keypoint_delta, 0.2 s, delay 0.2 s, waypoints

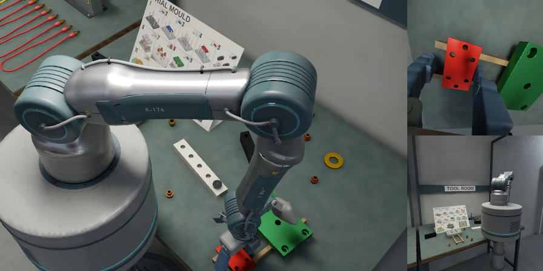R 105 1124 498, 9 99 7, 78 -12 61, 74. Base. Camera 1156, 0 79 62, 100 0 0

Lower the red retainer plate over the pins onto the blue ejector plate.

R500501500 B500500500
